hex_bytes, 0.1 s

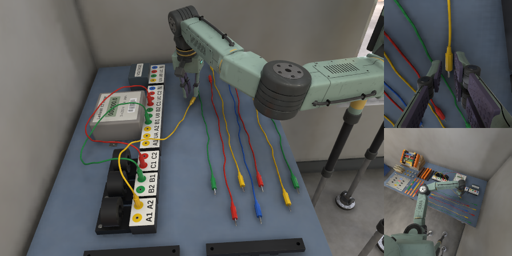R -34 563 794, 3 100 7, -94 0 34, 18. Base. Camera 617, -4 68 73, 100 6 0

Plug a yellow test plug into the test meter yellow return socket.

801805813800800800DA0800800800
